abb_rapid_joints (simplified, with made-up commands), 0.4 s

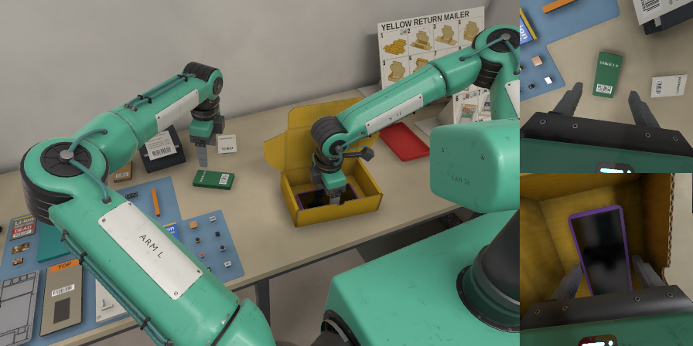R joints 115 22 -115 114 -74 72 3, 474 -59 18, -1 -8 -100, -99 16 -1, 82. L joints 118 31 -115 85 109 -84 107, 666 203 118, 5 7 -100, 86 -51 0, 75. Torso joints 452. Base. Camera -8 302 687, 67 -24 -70, -37 -93 -3
T_ROB_R: MoveAbsJ [114.8,21.9,-115.0,114.2,-74.2,72.5,3.2], v10, fine, tool0;
T_ROB_R: g_MoveTo 81.6;
T_ROB_L: MoveAbsJ [117.6,31.4,-115.5,84.9,109.2,-83.7,106.6], v10, fine, tool0;
T_ROB_L: g_MoveTo 74.6;
Set_torso [452.5];
Set_base [0.0,0.0,0.0];

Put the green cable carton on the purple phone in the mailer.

T_ROB_R: MoveAbsJ [114.9,22.0,-114.9,114.0,-74.1,72.7,3.0], v10, fine, tool0;
